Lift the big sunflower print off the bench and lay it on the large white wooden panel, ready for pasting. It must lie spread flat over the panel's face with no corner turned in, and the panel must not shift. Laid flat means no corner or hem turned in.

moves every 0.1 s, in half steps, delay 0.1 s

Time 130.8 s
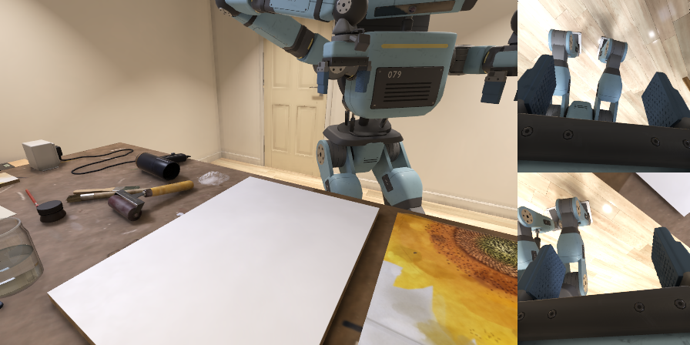C522 R551514419500600500402500480094e478447484 L653521414500600500402500480094e746496445

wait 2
R495500496
R488498491499502498500
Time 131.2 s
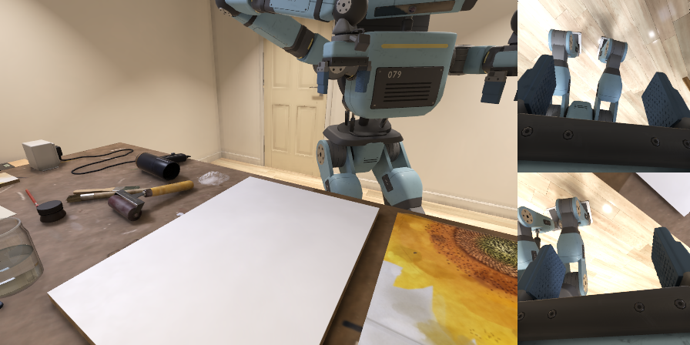C522 R551514419500600500402500480094e478447484 L653521414500600500402500480094e746496445

R479498484497502495500
R469498479497502495500e485522513
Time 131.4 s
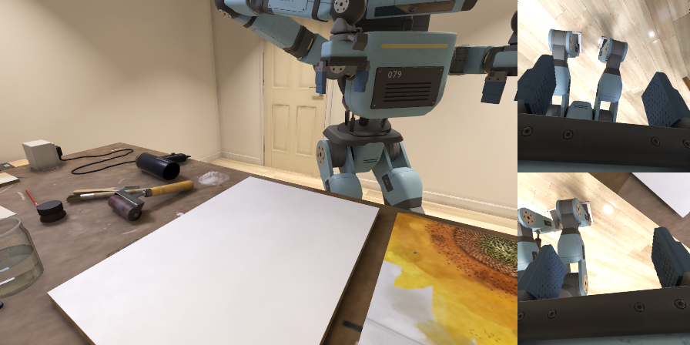C522 R549514417502600499402502481094e477450486 L653521414500600500402500480094e746496445

R462500474494504494500e484524516
R454500469494504494500e480532518
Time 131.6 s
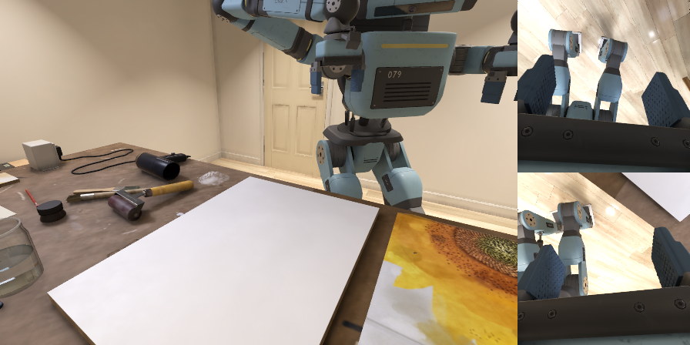C522 R545514414504600497402504482094e475452487 L653521414500600500402500480094e746496445

R448504466495504491500e479542519
R441508462495504491500
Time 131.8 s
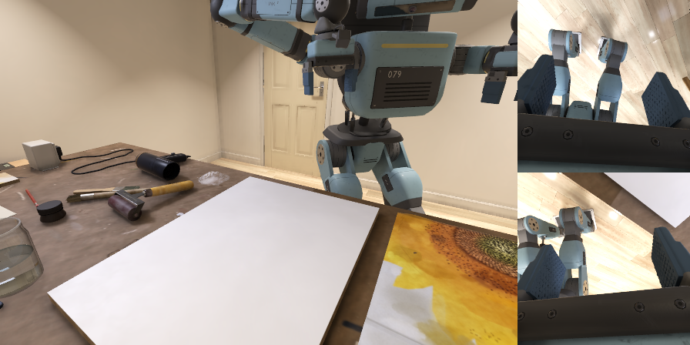C522 R539514410507600495402507483094e472457490 L653522414500600500402500480094e746496445

R436514461492504491500
R433520460494502490500
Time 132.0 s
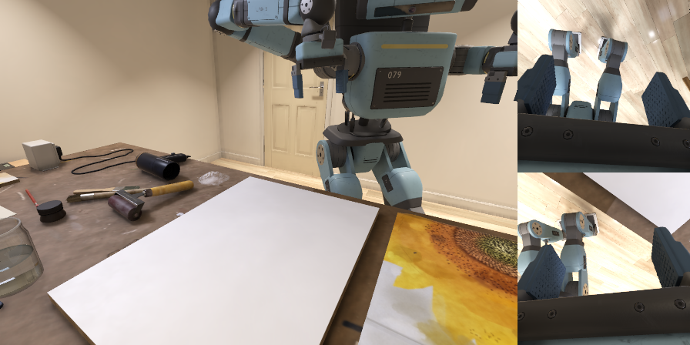C522 R532516406511599493402510485094e470464492 L653521414500600500402500480094e746496445

R433528460494500490500e481568507
R434538457495500491500e482578501
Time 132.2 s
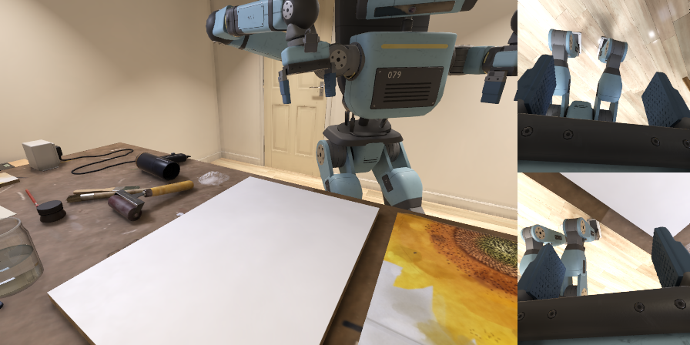C522 R524519402516598491402514484094e467471493 L653521414500600500402500480094e746496445

R438548457497498490500e487582494
R443558454497496490500e491582489
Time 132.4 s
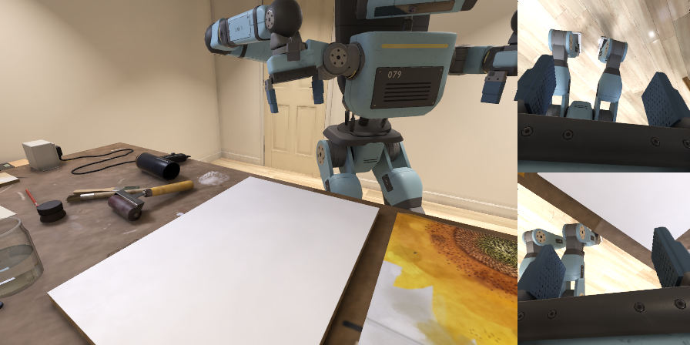C522 R517524397520597490403518484094e466480492 L653521414500600500402500480094e746496445

R454564453497494490500e496582477
R467570450498490492500e504584467
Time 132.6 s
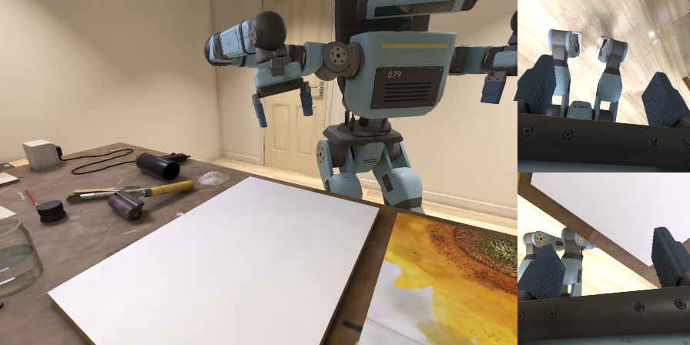C522 R512531391524596489404522481094e465489490 L653521414500600500402500480094e746496445

R478576446499486494500e510584457
R490578443500484496500e518576448
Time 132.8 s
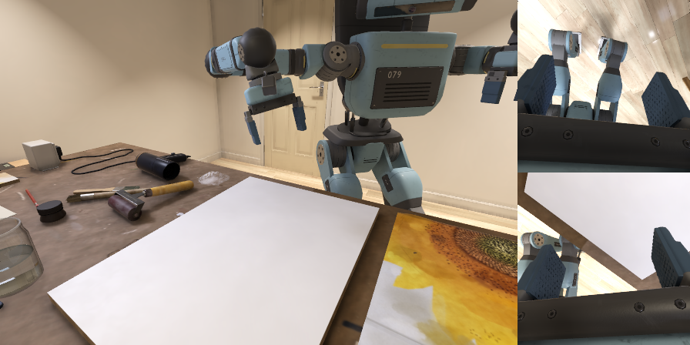C522 R509539386527596490406524476094e467499485 L653521414500600500402500480094e746496445

R504574440501482497500e525566439
R518572439500480500500e531558434
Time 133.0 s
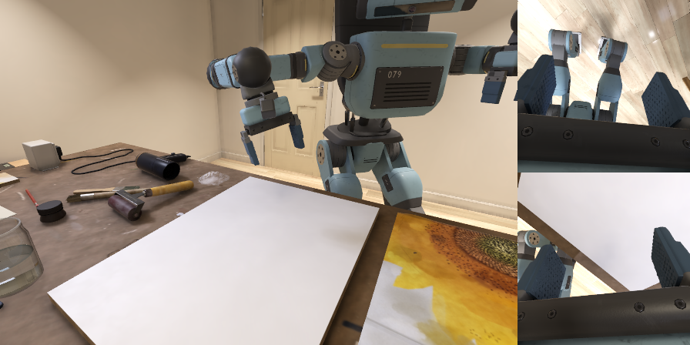C522 R509548379529595493408526470094e469506479 L653521414500600500402500480094e746496445

R528566437498476501500e536550431
R536560435499474503500e543544427
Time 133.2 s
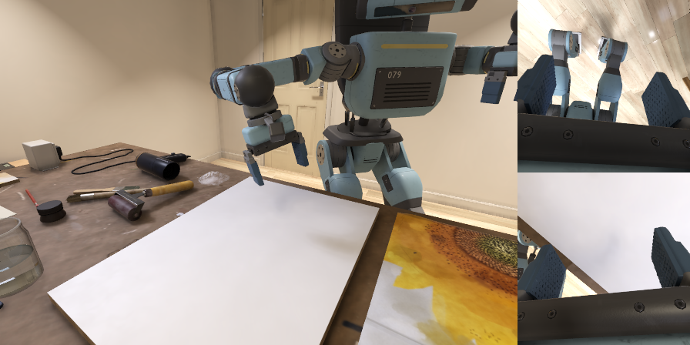C522 R512555372530595495411526461094e473512471 L653521414500600500402500480094e746496445

R543550434499474505500e547532422
R548540435498472508500e550520423
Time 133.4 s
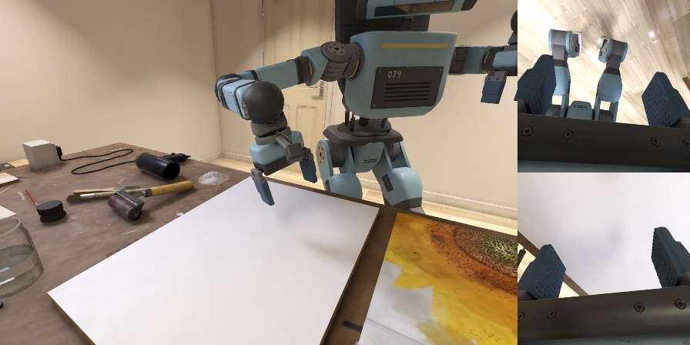C522 R517561365529596498415524452094e479516463 L653521414500600500402500480094e746496445

R551528436499472510500e552510426
R550518439497474511500e552498426
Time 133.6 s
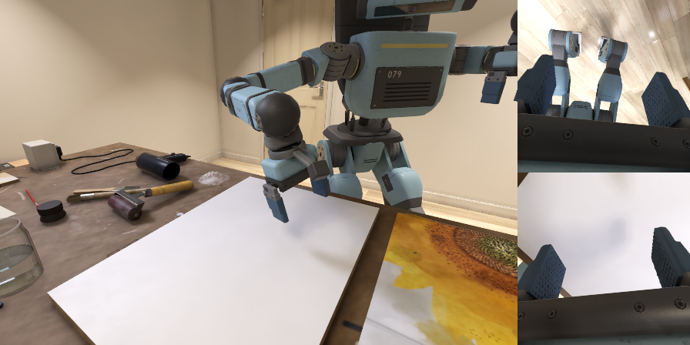C522 R523564358525597501420521443094e485517454 L653521414500600500402500480094e746496445

R547508441496474514500e552492433
R544498444496474514500e552488438
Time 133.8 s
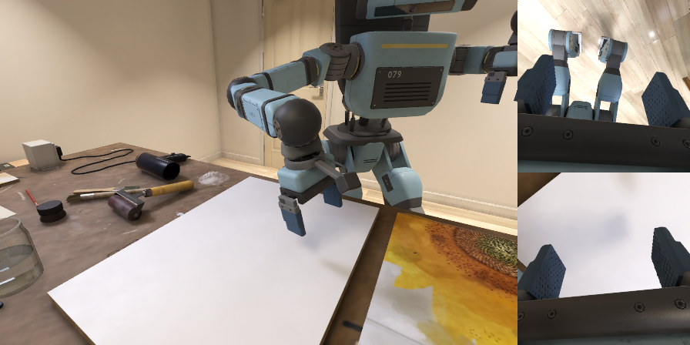C522 R528565351520598502426517435094e491517446 L653521414500600500402500480094e746496445

R540492449496476514500e549482444
R535486452496478514500e545476451
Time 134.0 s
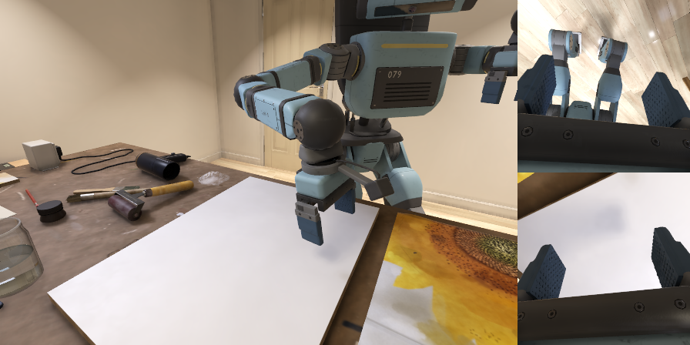C522 R531565347517599503430514430094e493516443 L653521414500600500402500480094e746496445

R529482458496482514500e540474458
R525480463496484514500e537478465
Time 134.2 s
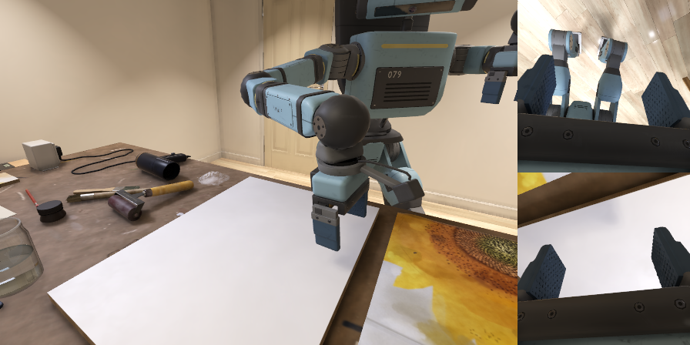C522 R535563341511599502436509424094e499513437 L653521414500600500402500480094e746496445

R520480467495486512500e534480467
R516480472497488511500e528482477
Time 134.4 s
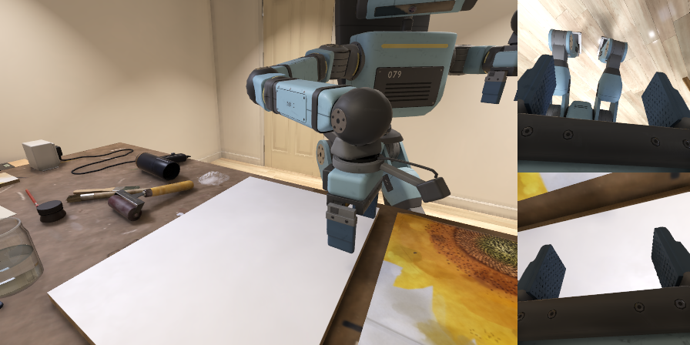C522 R538561337505600501441504420094e505510431 L653521414500600500402500480094e746496445

R511482480498492508500e521482481
R508488486499494505500
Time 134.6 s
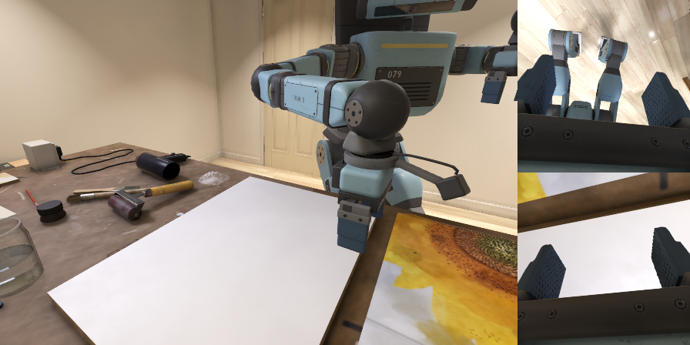C522 R540558334502600501444501417094e507508429 L653522414500600500402500480094e746496445

R505492493499496503500
hold
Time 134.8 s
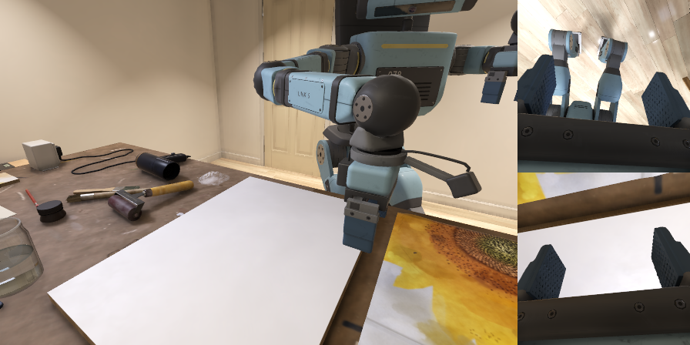C522 R540557333500600500445500417094e509507428 L653521414500600500402500480094e746496445

hold
R507516496498500501488
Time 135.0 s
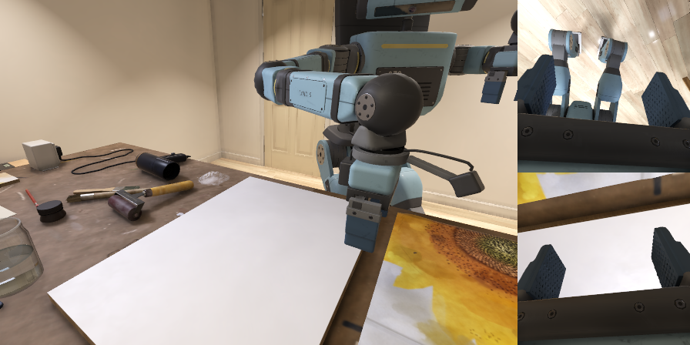C522 R540557333500600500445500416094e509507428 L653521414500600500402500480094e746496445

R515532489498500501465
R523548484
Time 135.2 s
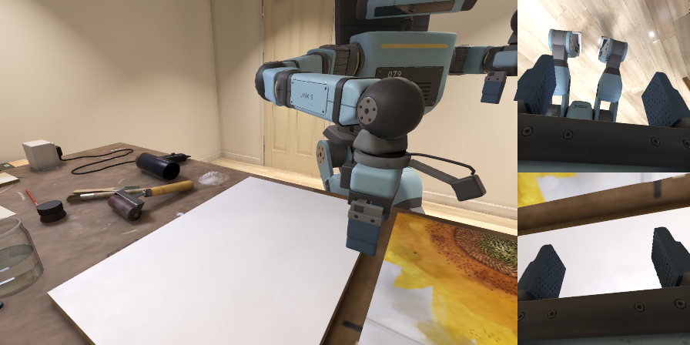C522 R542561332500600500445500416080e510508427 L653521414500600500402500480094e746496445

R528560481500500500460
R530566480500500500479
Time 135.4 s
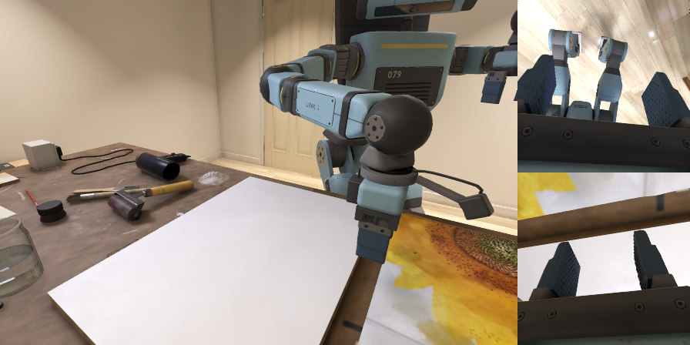C522 R545567330500600500445500416040e514511425 L653521414500600500402500480094e746496445

R527564482500500500500
R516558491
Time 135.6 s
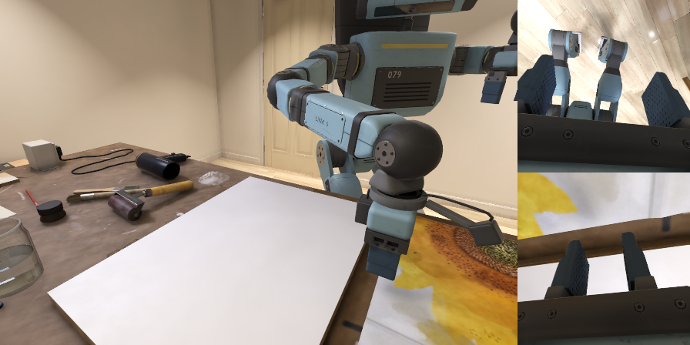C522 R548575328500600500445500416038e519515423 L653521414500600500402500480094e746496445

R505550497
R502536499e511510496
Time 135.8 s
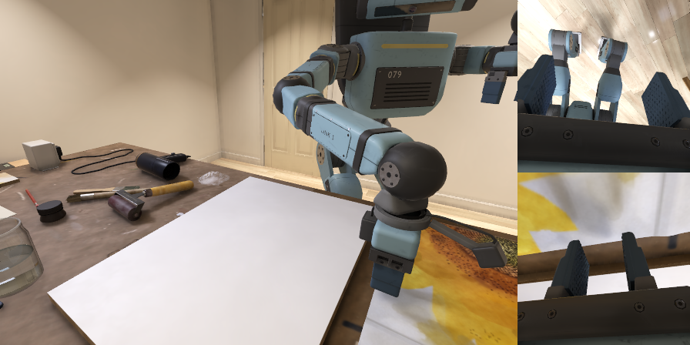C522 R549579328500600500445500416038e521516423 L653521414500600500402500480094e746496445

R500526500
R500518500
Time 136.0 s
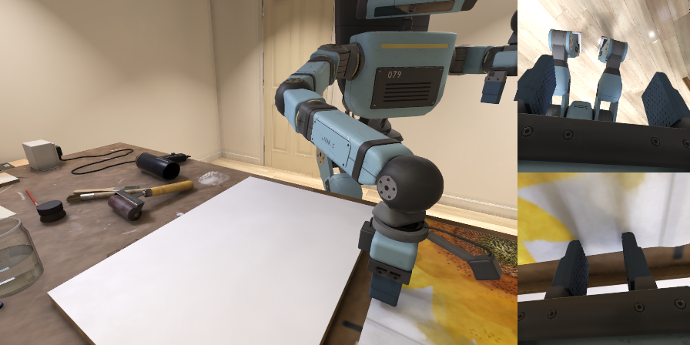C522 R549583328500600500445500416038e522518422 L653521414500600500402500480094e746496445

R500518500500500500462
R500512500
